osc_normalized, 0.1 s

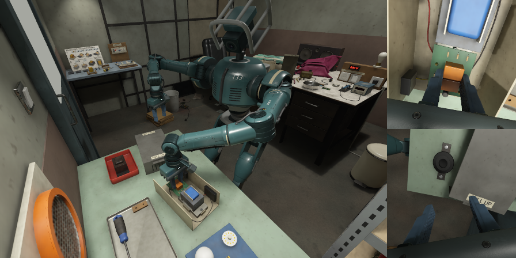R 370 -248 170, 1 1 -100, 97 25 2, 56. L 539 97 58, 0 1 -100, 100 0 0, 27. Base. Camera 812 517 662, -55 -62 -56, -73 68 -3

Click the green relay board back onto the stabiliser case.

[0.000, 0.000, 0.000, 0.000, 0.000, 0.000, -0.02, 0.000, 0.000, 0.000, 0.000, 0.000, 0.000, 0.74, 0.000, 0.000, 0.000]
